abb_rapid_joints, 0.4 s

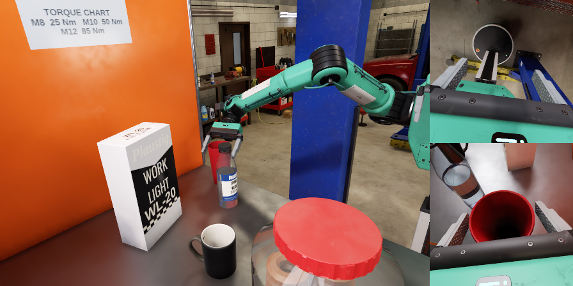R joints 121 12 117 88 107 82 62, 630 -628 125, 76 26 -59, 31 -95 -1, 110. L joints 117 9 -73 109 122 -100 106, 343 -59 267, 0 0 -100, 0 -100 0, 110. Torso joints 884. Camera 1220 -1 505, -63 -69 -37, -72 69 -7
T_ROB_R: MoveAbsJ [120.9,11.7,116.7,87.6,107.0,82.5,62.0], vmax, fine, tool0;
T_ROB_R: g_MoveTo 110.0;
T_ROB_L: MoveAbsJ [116.7,9.3,-72.8,108.8,122.2,-100.0,106.4], vmax, fine, tool0;
T_ROB_L: g_MoveTo 110.0;
Set_torso [883.6];

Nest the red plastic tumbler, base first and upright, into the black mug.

T_ROB_R: MoveAbsJ [120.3,12.0,117.1,88.1,107.3,82.5,60.9], vmax, fine, tool0;
